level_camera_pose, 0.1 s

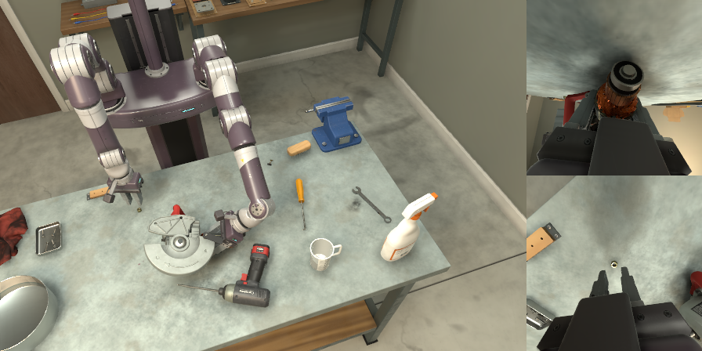R -467 1044 735, 0 100 0, 100 0 -4, 26. L -206 1073 585, -76 62 -17, 13 -11 -99, 62. Base. Camera 2007, -3 78 62, 100 3 0
R383761434500600500600500496026 L449768396424562483513489401062 B500500500

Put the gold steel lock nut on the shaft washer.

R384763434500600500600500495026 L449768396424562483513489401052
